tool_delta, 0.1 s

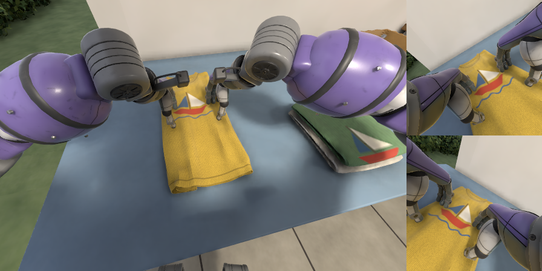R 33 300 336, -13 99 -4, -32 0 95, 55, tips 15 12 124, 21 82 125, 4 82 126, -12 82 122. L -85 300 309, 15 99 1, 12 -1 -99, 54, tips 15 -12 124, 21 -82 125, 4 -81 125, -12 -82 122. Base. Head 0 52. Camera 325, 0 79 62, 100 0 0

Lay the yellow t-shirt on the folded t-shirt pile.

R501500503500500500501t500500500i500500500m500500500r500500499 L500500503t500500500i500500500m500500500r500500500 B500500500
